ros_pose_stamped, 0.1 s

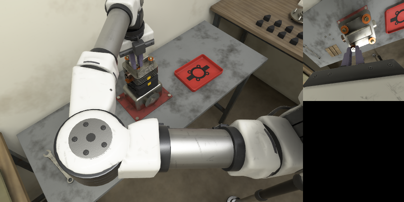R 705 46 978, 1 0 -100, -19 -98 0, 12. Base. Camera 305 287 1458, 45 -32 -84, -63 -77 -4
pose: {position: {x: 0.7052, y: 0.0465, z: 0.9779}, orientation: {x: -0.996, y: 0.094, z: -0.004, w: 0.001}}
gripper: {position: 0.0121}
base: {forward: 0.0000, left: 0.0000, turn_left: 0.000}

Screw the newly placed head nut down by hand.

pose: {position: {x: 0.7053, y: 0.0463, z: 0.9771}, orientation: {x: -0.942, y: 0.336, z: -0.005, w: 0.000}}
gripper: {position: 0.0001}
base: {forward: -0.0001, left: 0.0002, turn_left: 0.000}
